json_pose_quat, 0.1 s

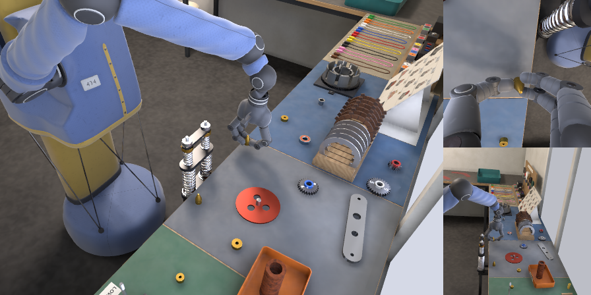R 731 98 34, -9 0 -100, -100 3 9, 8, tips 0 -16 158, 15 14 159, -15 14 160. Base. Camera 1089 -664 782, -38 63 -68, 84 54 3
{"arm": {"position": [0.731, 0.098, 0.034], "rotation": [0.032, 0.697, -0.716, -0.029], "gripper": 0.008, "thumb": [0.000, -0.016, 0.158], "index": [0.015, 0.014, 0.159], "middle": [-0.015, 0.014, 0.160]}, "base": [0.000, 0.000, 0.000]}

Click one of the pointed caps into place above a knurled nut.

{"arm": {"position": [0.724, 0.089, 0.073], "rotation": [0.033, 0.697, -0.716, -0.029], "gripper": 0.000, "thumb": [0.000, -0.012, 0.156], "index": [0.015, 0.012, 0.158], "middle": [-0.015, 0.010, 0.158]}}
